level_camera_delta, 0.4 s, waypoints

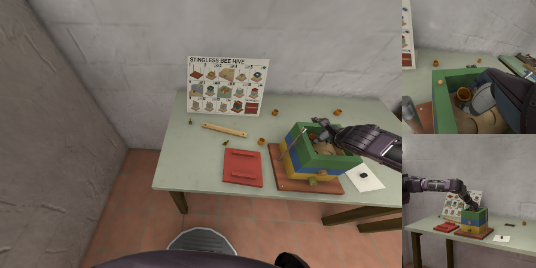R 430 475 339, -21 94 27, 76 -2 65, 13, tips 13 21 104, 13 57 105, 5 36 57, -8 35 51, -18 34 46. Base. Camera 648, 0 80 60, 100 0 0

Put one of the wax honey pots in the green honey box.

R500508500501500500487t500504499i501496499m500500500r500500500l501500499
